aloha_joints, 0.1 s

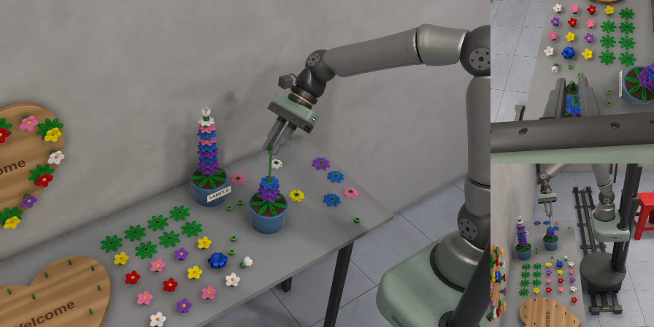R joints 7 15 29 106 44 60 78, 446 295 260, -13 70 -71, 98 18 0, 15. Torso joints 400. Camera -311 879 1050, 62 -42 -66, -55 -83 1
[0.122, 0.257, 0.507, 1.851, 0.767, 1.049, 1.362, 0.14, 0.400]

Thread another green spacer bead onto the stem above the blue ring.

[0.146, 0.320, 0.544, 1.917, 0.776, 0.946, 1.286, 0.10, 0.399]
